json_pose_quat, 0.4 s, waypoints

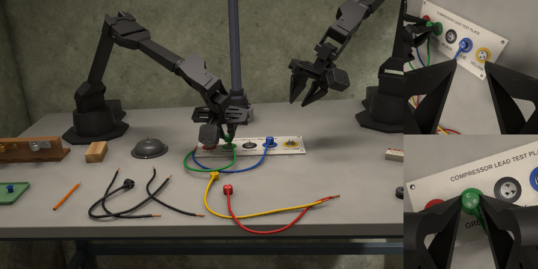R 229 -20 36, -47 12 -87, 25 97 0, 21. L 230 177 131, -10 -48 -87, -40 83 -40, 36. Camera 1382 81 511, -92 -14 -37, -11 99 -9
{"right": {"position": [0.229, -0.020, 0.036], "rotation": [0.249, -0.120, -0.960, -0.033], "gripper": 0.021}, "left": {"position": [0.230, 0.177, 0.131], "rotation": [0.098, 0.184, -0.950, 0.232], "gripper": 0.036}}

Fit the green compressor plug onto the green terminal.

{"right": {"position": [0.230, -0.018, 0.033], "rotation": [0.249, -0.117, -0.961, -0.037], "gripper": 0.011}}
